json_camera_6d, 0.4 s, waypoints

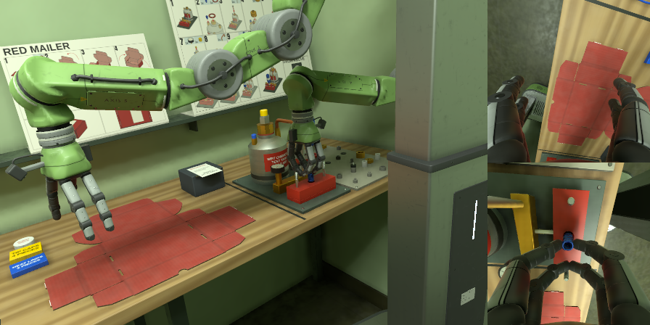R 183 24 1060, 12 94 31, 63 17 -75, 12, tips 19 -15 146, 18 13 146, -18 6 143, -18 -5 143. L -309 107 687, 12 94 31, -73 -13 67, 126, tips 18 74 147, 18 -74 147, -18 -74 147, -18 74 147. Base. Camera 458, -12 -94 -31
{"right": {"position": [0.183, 0.024, 1.060], "rotation": [0.764, -0.290, 0.576, 0.634, 0.171, -0.755], "gripper": 0.012, "thumb": [0.019, -0.015, 0.146], "index": [0.018, 0.013, 0.146], "middle": [-0.018, 0.006, 0.143], "ring": [-0.018, -0.005, 0.143]}, "left": {"position": [-0.309, 0.107, 0.687], "rotation": [-0.671, 0.310, -0.674, -0.732, -0.129, 0.669], "gripper": 0.126, "thumb": [0.018, 0.074, 0.147], "index": [0.018, -0.074, 0.147], "middle": [-0.018, -0.074, 0.147], "ring": [-0.018, 0.074, 0.147]}, "base": [0.000, 0.000, 0.000]}

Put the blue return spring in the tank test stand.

{"right": {"position": [0.184, 0.028, 1.062], "rotation": [0.765, -0.289, 0.575, 0.633, 0.171, -0.755], "gripper": 0.000, "thumb": [0.019, -0.001, 0.140], "index": [0.018, -0.005, 0.138], "middle": [-0.018, -0.006, 0.137], "ring": [-0.018, 0.006, 0.138]}, "left": {"position": [-0.309, 0.107, 0.687], "rotation": [-0.671, 0.310, -0.673, -0.732, -0.130, 0.669], "gripper": 0.126, "thumb": [0.018, 0.074, 0.147], "index": [0.018, -0.074, 0.147], "middle": [-0.018, -0.074, 0.147], "ring": [-0.018, 0.074, 0.147]}, "base": [0.000, 0.000, 0.000]}
